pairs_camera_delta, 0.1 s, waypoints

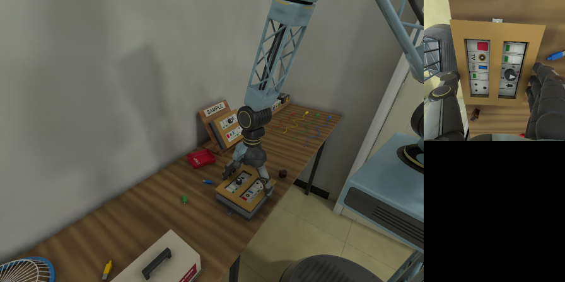R 139 157 790, 2 85 52, -76 -33 56, 152, tips 0 -88 178, 30 88 178, 0 88 179, -30 88 178. Camera 1431, -2 -85 -53

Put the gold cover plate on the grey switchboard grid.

position x=+0 y=+7 z=+4 rotation rx=+0.0 ry=-0.1 rz=+0.1 grip=-14 thumb thumb_x=+0 thumb_y=+14 thumb_z=+5 index index_x=+0 index_y=-8 index_z=+3 middle middle_x=+0 middle_y=-7 middle_z=+2 ring ring_x=+0 ring_y=-8 ring_z=+3
